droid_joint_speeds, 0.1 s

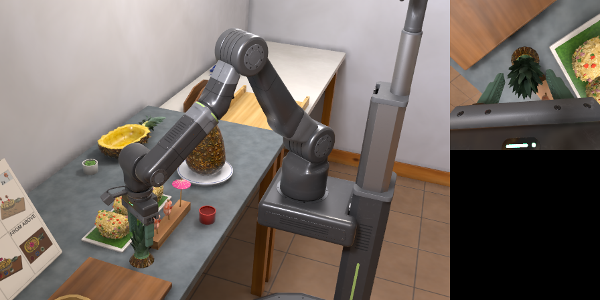R joints -59 49 77 0 54 -1, 399 443 938, 0 0 -100, 86 -50 0, 70. Torso joints 513. Base. Camera -180 1444 1807, 29 -83 -47, -93 -35 4

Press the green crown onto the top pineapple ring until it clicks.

[-0.01, 0.14, 0.03, 0.00, -0.17, 0.01, 0.37, 0.000, 0.000, 0.000, 0.00]
